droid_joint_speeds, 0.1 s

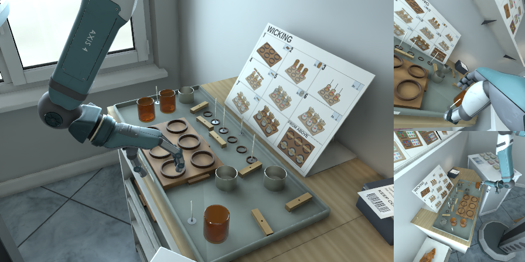R joints 8 82 130 -87 2, 417 -31 127, 31 -2 -95, 94 -16 31, 67, tips 15 7 125, 21 87 126, 4 91 125. Torso joints 936. Camera 426 -598 627, 11 81 -58, 99 -13 0

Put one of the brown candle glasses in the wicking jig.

[0.30, -0.36, -0.49, 1.30, -0.11, 0.34, 0.000, 0.038, 0.004, 0.000, -0.010, 0.006, 0.000, 0.000, 0.000, 0.000]
